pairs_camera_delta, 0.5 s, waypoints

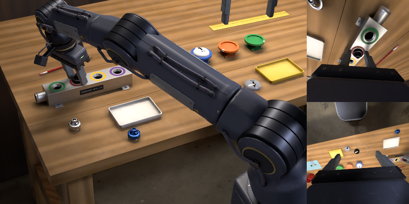R 228 -210 1231, -2 79 61, -94 19 -27, 110. L -212 -69 1416, 14 64 75, -77 -40 49, 41. Camera 876, 2 -79 -61

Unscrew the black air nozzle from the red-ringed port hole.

R: position x=+0 y=+0 z=+0 rotation rx=+0.0 ry=+0.0 rz=+0.1 | L: position x=-1 y=+0 z=+0 rotation rx=+0.0 ry=-3.8 rz=-3.2 grip=-15
